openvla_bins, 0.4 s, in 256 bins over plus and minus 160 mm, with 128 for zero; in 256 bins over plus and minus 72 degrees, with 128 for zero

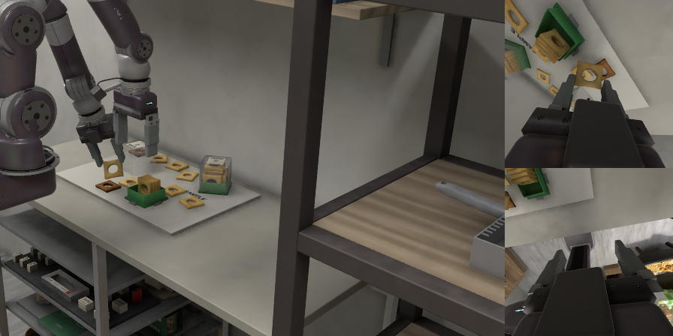R -261 -53 1526, -5 92 38, 74 29 -61, 94. L -379 -24 1819, 22 81 54, -97 17 15, 52. Base. Camera 796, 5 -92 -38

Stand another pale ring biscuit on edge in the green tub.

128 128 128 128 128 128 255 160 139 86 172 166 144 133 128 128 128
